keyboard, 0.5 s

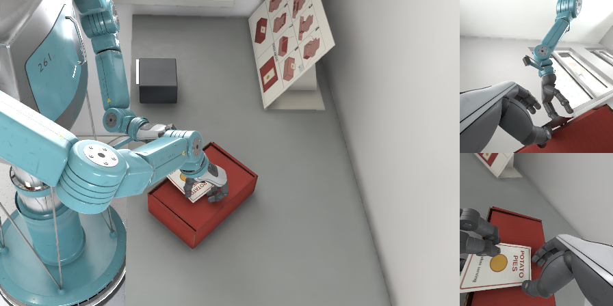R 46 1079 697, -24 97 -4, 96 25 15, 41, tips 15 19 124, 21 74 125, 4 75 125. L -9 1065 779, 70 36 -62, -39 92 10, 40, tips 19 -19 123, 21 -73 126, 4 -74 126. Base. Camera 1956, 9 79 61, 99 -11 0

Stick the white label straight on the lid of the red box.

R> a2 r12 w2 z6 index 0 1 0 middle 1 1 0 L> d49 r30 w71 i6 e1 j7 z14 thumb -2 -2 1
